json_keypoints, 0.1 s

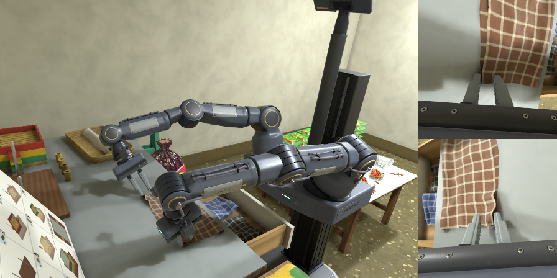R 624 -208 809, -30 56 -77, 93 1 -35, 22. L 631 65 806, -32 -20 -93, -95 0 33, 22. Base. Camera 997 604 1390, -57 -72 -39, -80 59 7
{"right": {"points": [659.6, -274.9, 901.9, 604.0, -207.9, 816.7, 643.0, -207.3, 801.9]}, "left": {"points": [669.6, 89.5, 917.5, 611.7, 64.9, 813.2, 651.1, 65.1, 799.6]}, "base": [0.0, 0.0, 0.000]}

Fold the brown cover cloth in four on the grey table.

{"right": {"points": [667.2, -278.9, 909.0, 617.5, -211.2, 820.7, 657.3, -211.0, 808.4]}, "left": {"points": [667.4, 89.8, 928.7, 621.5, 65.4, 818.5, 662.2, 65.6, 809.4]}, "base": [0.0, -0.1, 0.000]}
